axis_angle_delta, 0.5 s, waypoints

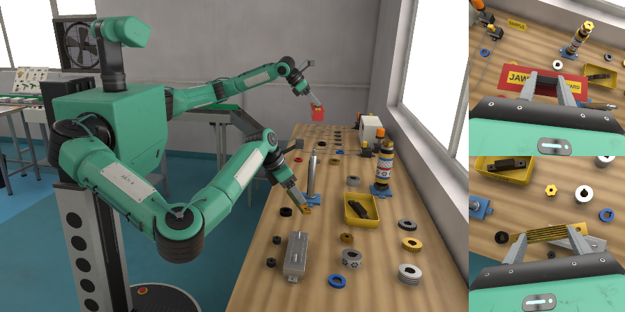R 642 -7 993, 50 21 -84, 42 -91 2, 72. L 676 546 1166, 68 8 -73, 11 -99 0, 35. Base. Camera 694 -945 1467, -24 91 -35, 97 25 -1

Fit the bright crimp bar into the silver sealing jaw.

right position: 0.5 -7.6 -6.8; rotation: 0.11 -0.26 -0.96 25.5; gripper: 6.1
left position: 0.0 0.0 0.1; gripper: 2.5
base: 0.0 0.0 0.0
